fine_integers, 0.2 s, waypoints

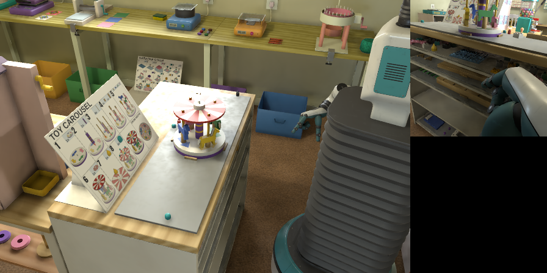R 254 -60 763, -6 65 -76, 81 48 34, 72, tips 15 -12 123, 16 106 124, 6 44 74, -10 40 66, -21 39 59. Base. Camera -46 1237 1652, 43 -69 -58, -85 -53 0
25391,-6005,76334,-11746,-23668,-8349,7207,1478,-1219,12295,1552,10585,12367,589,4390,7406,-1003,4035,6577,-2118,3936,5943,0,0,0

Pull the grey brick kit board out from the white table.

25384,-5976,74165,-11738,-23660,-8371,7208,1520,-1238,12331,1547,10580,12370,588,4390,7395,-1006,4037,6591,-2087,3940,5944,-8,-8,-5
